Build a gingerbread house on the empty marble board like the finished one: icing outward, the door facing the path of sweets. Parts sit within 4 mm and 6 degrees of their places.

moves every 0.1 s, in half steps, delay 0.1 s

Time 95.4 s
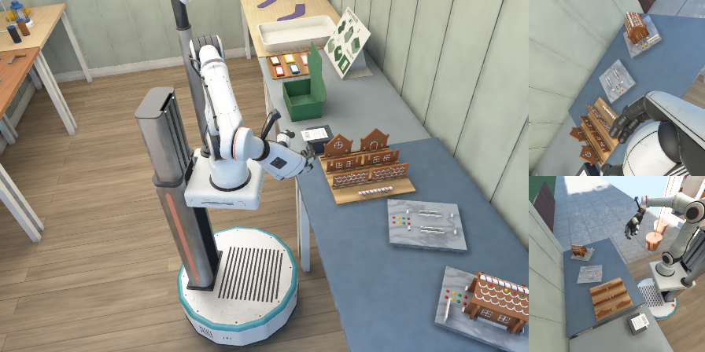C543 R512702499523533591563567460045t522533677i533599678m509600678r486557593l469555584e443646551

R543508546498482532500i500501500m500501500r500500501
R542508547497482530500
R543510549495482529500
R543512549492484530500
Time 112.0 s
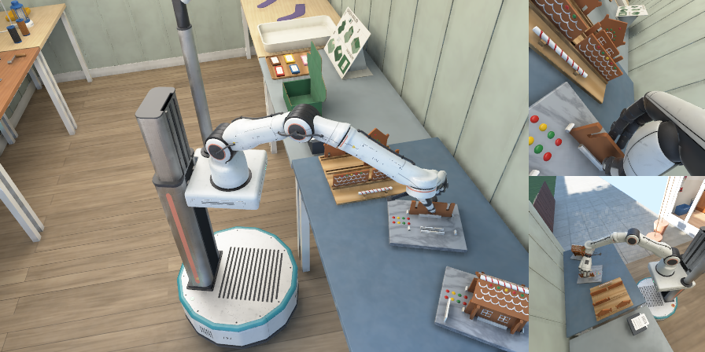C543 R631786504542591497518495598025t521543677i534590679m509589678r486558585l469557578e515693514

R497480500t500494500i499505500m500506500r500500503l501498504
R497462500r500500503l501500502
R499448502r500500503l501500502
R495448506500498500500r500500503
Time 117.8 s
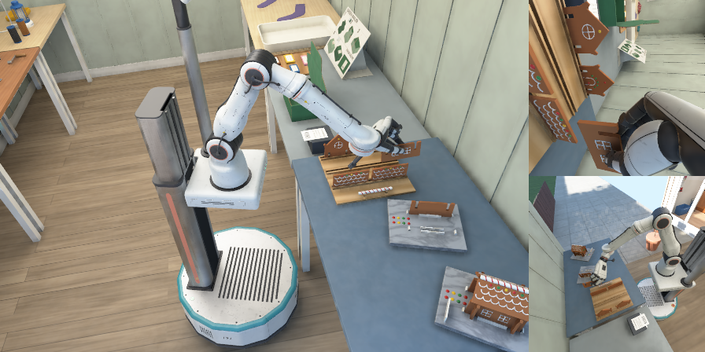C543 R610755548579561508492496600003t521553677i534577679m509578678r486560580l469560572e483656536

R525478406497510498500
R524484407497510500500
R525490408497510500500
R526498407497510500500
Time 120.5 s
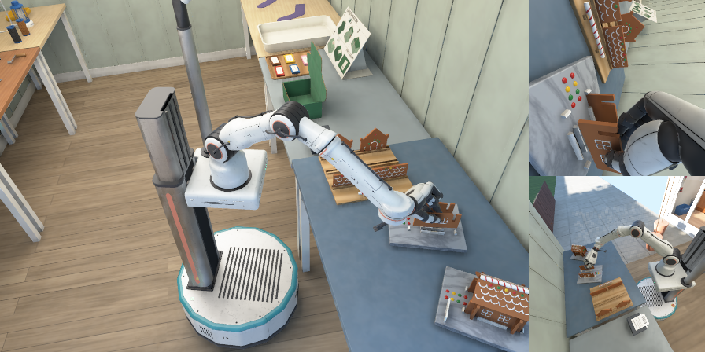C543 R628780483574567492514496599003t522553677i534577679m509578678r485561579l469560572e504685506

R498508506502504501500
R496508505502504501500
R498506503499504502500
R499506502
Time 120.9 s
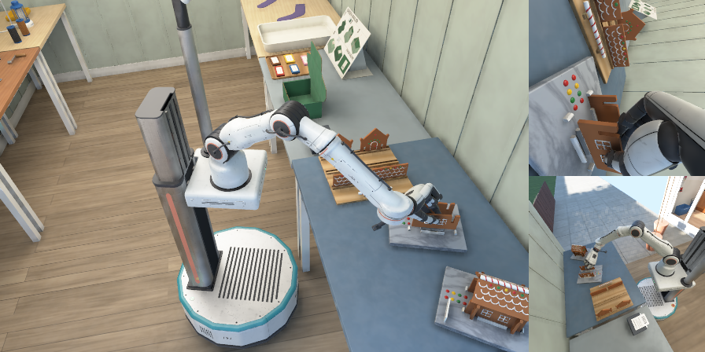C543 R627782484573568491516496599003t522553677i534577679m509578678r485561579l469560572e505685506

R499508502
R497508500
R497508500
R497508500
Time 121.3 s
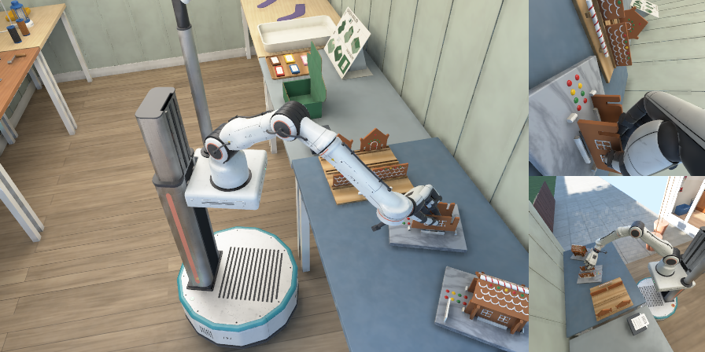C543 R627784484572568490517497599003t522553677i534577679m509578678r485561579l469560572e505685507

R497508500
R497506500
R499506502
R499506502
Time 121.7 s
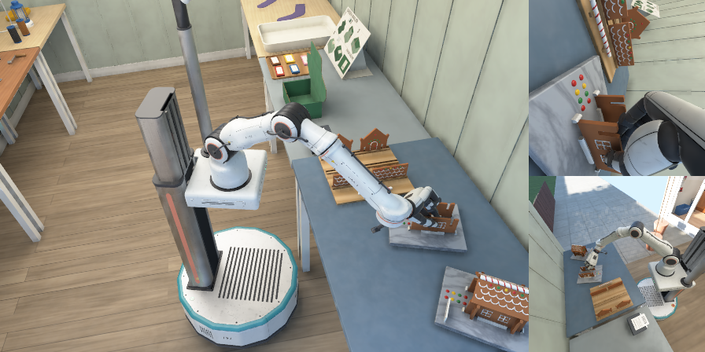C543 R627786484572568490517497599003t522553677i534577679m509578678r485561579l469560572e505686506

R499508502
R497508500
R497506500
hold
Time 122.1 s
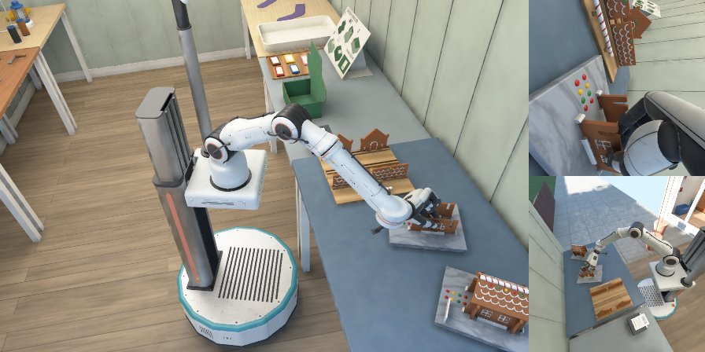C543 R627788484573568490517497599003t521553677i534577679m509578678r485561579l469560572e506687506

hold
R499498502
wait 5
R497498500t502506498i499496498m500498499
Rt501500500i500499500m500499500
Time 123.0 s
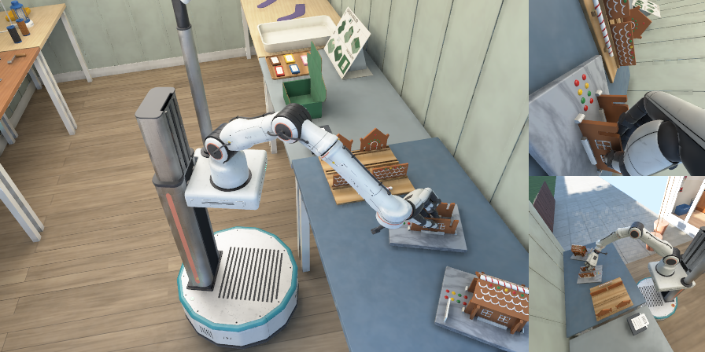C543 R627788484572568490517497599003t522553677i534577679m509578678r485561579l469560572e506687506

R497494500t500499500i500501500m500501500
R499492502t500499500i500502500m500502500
Rt500498500i500502500m500503500
Rt500498500i500503500m500503500
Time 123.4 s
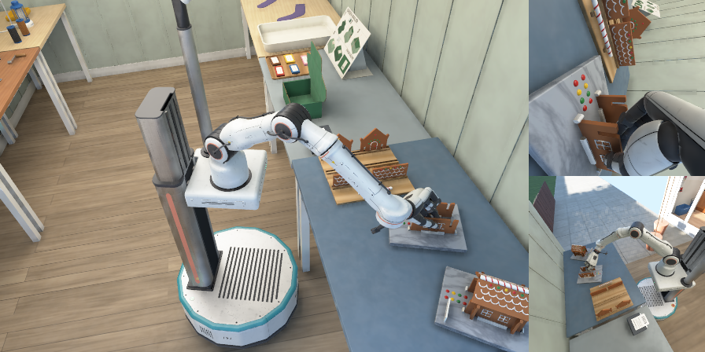C543 R627787484572568490517497599008t522551677i534579679m509580678r485561579l469560572e506687506

R497496500t500493500i499509500m500508500r500498505l501497503
Rt500492500i499511500m500509500l500498504
Rt500495500i500508500r500498509l501498508
Rt500498499i500503499r500498507l501499505
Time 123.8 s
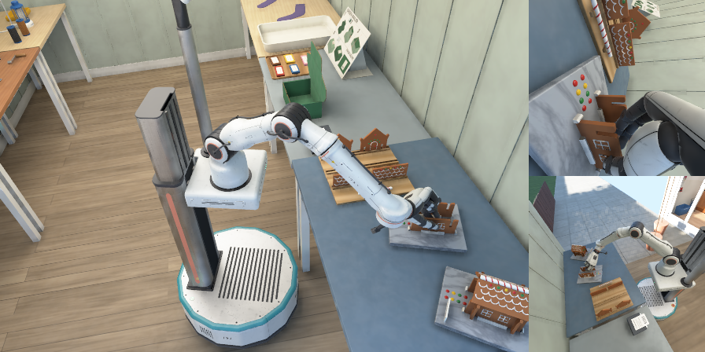C543 R627787484572568490517497599024t521543677i533589679m509589678r486559584l469557576e506686506

Rr500500505
R499488502t500497500i500503500m500503500r500500503l500500502
R499472502t500494500i500506500m500506500r500500503l500500502
R499456502i500505500l501500502
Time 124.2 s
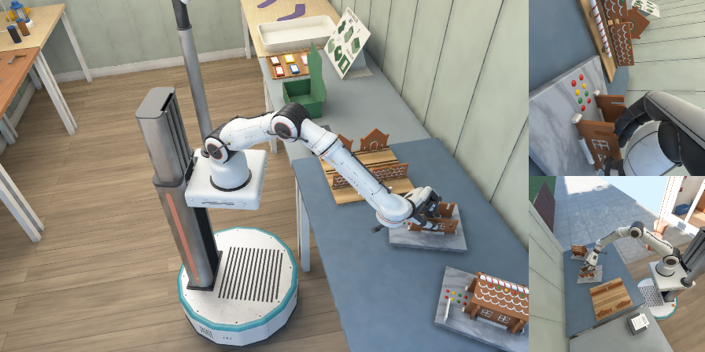C543 R627785484572568490517497599030t521541677i534592678m509592678r486558591l469556581e505686506

R499446502r500499502l501500502
R494450518l501500502
R485460546503500500500l500499502
R477472573
